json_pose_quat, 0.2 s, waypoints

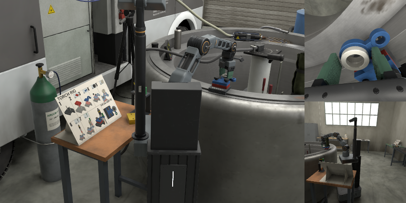R 466 -350 1113, 0 0 -100, -87 -49 0, 60. Base. Camera -1694 105 1949, 90 0 -43, 1 -100 1
{"arm": {"position": [0.466, -0.350, 1.113], "rotation": [0.000, -0.864, 0.503, 0.002], "gripper": 0.060}, "base": [0.000, 0.000, 0.000]}

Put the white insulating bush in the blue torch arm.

{"arm": {"position": [0.466, -0.351, 1.114], "rotation": [0.002, -0.865, 0.502, 0.000], "gripper": 0.062}}
